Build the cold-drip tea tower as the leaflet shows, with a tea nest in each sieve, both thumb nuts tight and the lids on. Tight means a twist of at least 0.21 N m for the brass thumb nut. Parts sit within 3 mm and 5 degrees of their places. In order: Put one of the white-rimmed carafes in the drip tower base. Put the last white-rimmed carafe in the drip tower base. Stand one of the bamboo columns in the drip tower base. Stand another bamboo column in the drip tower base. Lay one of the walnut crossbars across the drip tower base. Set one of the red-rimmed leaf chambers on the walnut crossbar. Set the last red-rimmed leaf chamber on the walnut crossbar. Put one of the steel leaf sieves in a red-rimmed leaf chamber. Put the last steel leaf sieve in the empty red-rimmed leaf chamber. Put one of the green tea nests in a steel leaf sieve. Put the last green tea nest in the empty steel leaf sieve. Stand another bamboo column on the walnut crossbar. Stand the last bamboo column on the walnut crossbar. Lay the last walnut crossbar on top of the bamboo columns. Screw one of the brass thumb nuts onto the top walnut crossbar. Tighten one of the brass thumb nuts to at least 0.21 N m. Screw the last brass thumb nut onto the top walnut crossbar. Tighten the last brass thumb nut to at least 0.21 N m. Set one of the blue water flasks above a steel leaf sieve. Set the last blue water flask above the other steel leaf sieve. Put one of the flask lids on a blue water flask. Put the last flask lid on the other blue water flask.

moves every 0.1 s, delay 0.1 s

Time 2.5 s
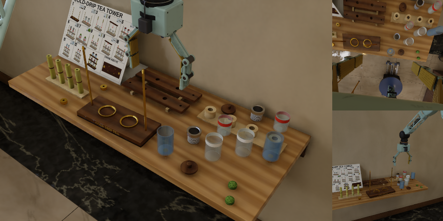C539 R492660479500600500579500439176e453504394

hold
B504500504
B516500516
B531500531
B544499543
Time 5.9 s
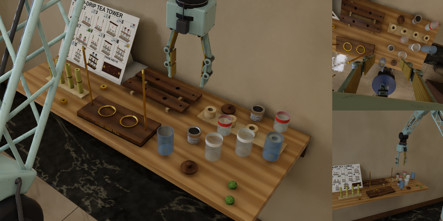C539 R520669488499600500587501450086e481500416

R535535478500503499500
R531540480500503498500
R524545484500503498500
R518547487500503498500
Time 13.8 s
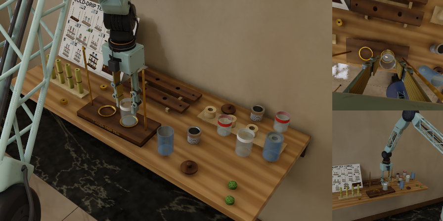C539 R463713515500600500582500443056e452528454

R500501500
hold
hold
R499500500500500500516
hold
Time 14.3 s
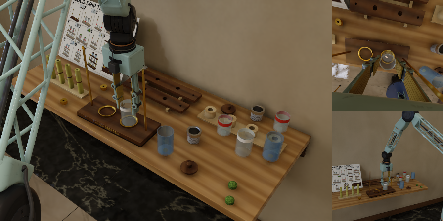C539 R463714515500600500582500443057e452528455

R500500500
hold
hold
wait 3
R500493500
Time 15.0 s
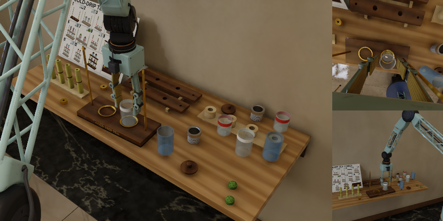C539 R463714515500600500582500443073e452528455

R500484500
R500470499500501500500
R500459500500502500500
R501449500499504500500
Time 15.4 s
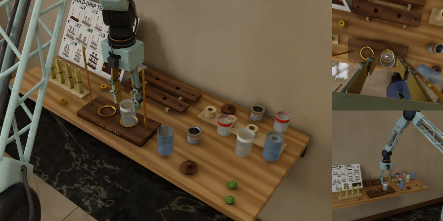C539 R463705515500600501581500442073e451520449

R501445501499506500500
R502444501499507500500
R504443501499507500500
R506445503499507501500
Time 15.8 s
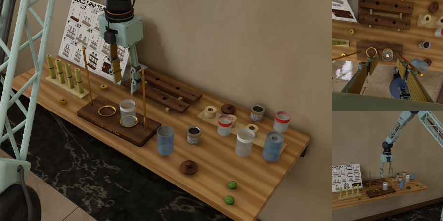C539 R463684515501600501577500436073e449510439

R509445504499507501500
R513446505498507500500
R517448508498507500500
R525460511499506500500
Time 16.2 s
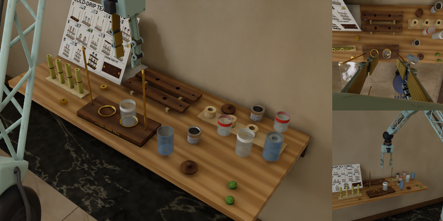C539 R468657517500600501569500427073e449498425

R533474512499506500500
R541494513499506500500
R547510511499506500503
R552520503500507500500
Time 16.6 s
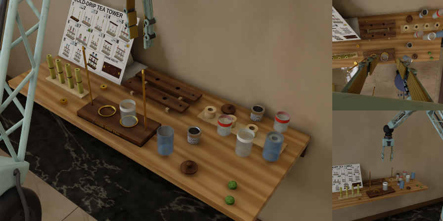C539 R483649521500600500562500421073e458501427

R552522495500507500500
R552521487501507499500
R551522483501507498500
R549522478501507498500
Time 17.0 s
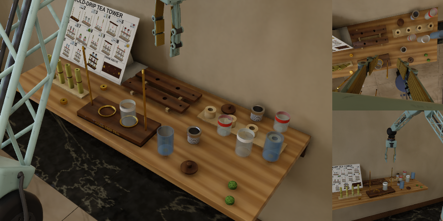C539 R502656520499600499554500416076e468505429

R548522476500507499500
R547522474500507499500
R546522473500507498503
R545521472500507498500
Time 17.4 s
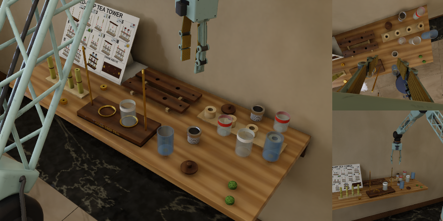C539 R522666509498600500545501411076e481509427

R544522472500507498500
R543523471500506499500
R542525472500506499500
R542528473499507498500
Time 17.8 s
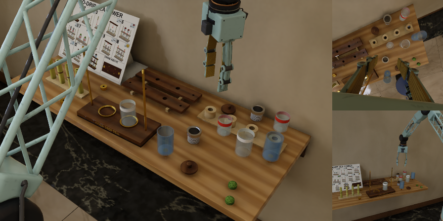C539 R544677496498600500535501406079e497514423

R540531474499507498500
R536535476500507498500
R533539478500507499500
R524542484500506499500
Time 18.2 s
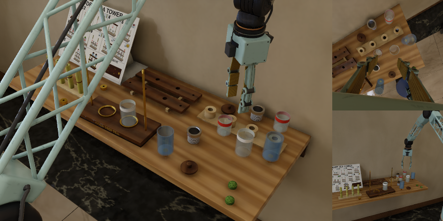C539 R558689486499600500526501403079e507520422

R517541489500506498500
R507532495
R503520498500502498500
R500509500
